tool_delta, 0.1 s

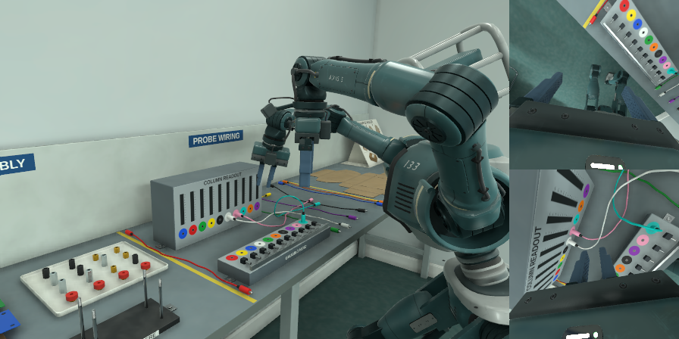R 32 281 1064, -19 97 16, 98 20 -1, 21. L 112 171 722, 0 100 0, 20 0 98, 110. Base. Camera 450, 0 22 98, 100 -1 0

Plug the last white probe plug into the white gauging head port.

R512550491486493540500 L500500500 B500500500
